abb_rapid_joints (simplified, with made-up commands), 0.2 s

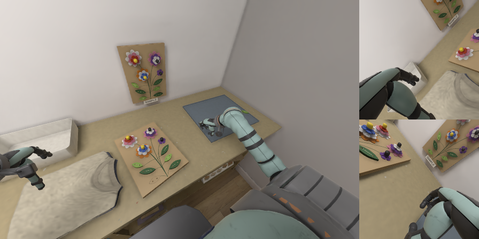R joints -2 42 16 118 76 -91 25, 402 -403 95, 0 0 -100, 98 19 0, 22, tips 14 15 91, 14 63 92, 6 36 62. L joints 42 47 -16 136 105 -149 115, 420 206 253, 0 0 -100, -100 0 0, 81, tips 13 10 103, 18 -89 104, 3 -90 105. Torso joints 277. Base. Head -30 40. Camera 113 -43 608, 60 -38 -70, -50 -87 5
T_ROB_R: MoveAbsJ [-1.7,42.4,15.7,117.9,76.1,-91.4,24.7], v10, fine, tool0;
T_ROB_R: g_MoveTo 21.7;
T_ROB_R: Set_thumb [13.8,15.4,91.0];
T_ROB_R: Set_index [13.5,63.1,91.8];
T_ROB_R: Set_middle [5.7,36.4,62.1];
T_ROB_L: MoveAbsJ [42.1,46.8,-15.8,136.2,105.0,-148.9,115.2], v10, fine, tool0;
T_ROB_L: g_MoveTo 80.6;
T_ROB_L: Set_thumb [12.8,10.3,103.3];
T_ROB_L: Set_index [17.8,-89.1,104.3];
T_ROB_L: Set_middle [3.4,-89.5,105.2];
Set_torso [276.6];
Set_base [0.0,0.0,0.0];
Set_head [-29.9,40.1];

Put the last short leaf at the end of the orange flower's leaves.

T_ROB_R: MoveAbsJ [-1.7,42.4,15.7,118.1,76.1,-91.5,24.9], v300, fine, tool0;
T_ROB_R: g_MoveTo 22.2;
T_ROB_R: Set_thumb [13.8,15.5,90.9];
T_ROB_R: Set_index [13.5,63.0,91.8];
T_ROB_R: Set_middle [5.7,36.5,61.5];
T_ROB_L: MoveAbsJ [41.9,46.9,-15.7,136.4,105.1,-148.8,115.1], v300, fine, tool0;
Set_base [14.7,-55.2,0.0];
